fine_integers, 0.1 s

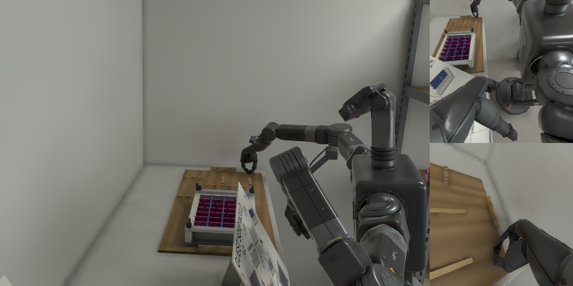R 525 -666 35, 0 1 -100, 86 -52 -1, 20, tips 15 23 124, 15 71 125, 6 44 64, -10 41 57, -21 40 52. L 177 261 201, -58 5 -81, -35 89 30, 96, tips 15 12 123, 21 -106 124, 4 -106 125, -13 -107 122, -28 -104 102. Base. Camera 201 1240 659, 24 -94 -25, -97 -26 4
52546,-66600,3494,-27256,-15409,-50,1961,1512,2266,12417,1494,7078,12500,649,4376,6369,-1014,4074,5707,-2146,4050,5169,17736,26100,20110,5739,-24762,-2490,9600,1506,1200,12308,2109,-10568,12423,398,-10622,12529,-1254,-10690,12154,-2813,-10439,10221,0,0,0

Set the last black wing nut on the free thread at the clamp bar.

52417,-65950,6444,-27284,-15582,-13,467,1608,3430,12184,1629,5980,12263,652,4475,6253,-1037,4094,5696,-2102,4055,5124,17736,26118,20110,5736,-24767,-2472,9600,1506,1199,12309,2109,-10566,12424,398,-10619,12530,-1254,-10689,12154,-2812,-10438,10222,5,-10,-3
